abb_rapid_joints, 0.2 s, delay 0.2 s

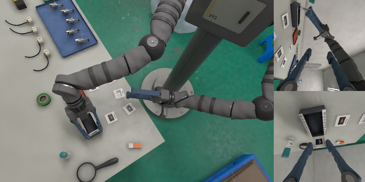R joints 79 -9 92 52 96 108 41, 734 -295 84, 30 49 -82, -85 53 0, 49. L joints 70 10 -119 87 -64 -60 85, 520 -216 147, 43 -87 23, 1 26 97, 60. Camera 800 -139 901, -37 -8 -93, -44 89 10
T_ROB_R: MoveAbsJ [79.2,-9.2,91.8,51.9,95.8,107.9,40.8], vmax, fine, tool0;
T_ROB_R: g_MoveTo 49.2;
T_ROB_L: MoveAbsJ [69.9,9.9,-119.4,87.1,-63.7,-59.7,85.5], vmax, fine, tool0;
T_ROB_L: g_MoveTo 60.0;

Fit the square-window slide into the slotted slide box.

T_ROB_R: MoveAbsJ [78.8,-9.1,92.0,51.6,96.6,106.8,40.9], vmax, fine, tool0;
T_ROB_R: g_MoveTo 45.9;
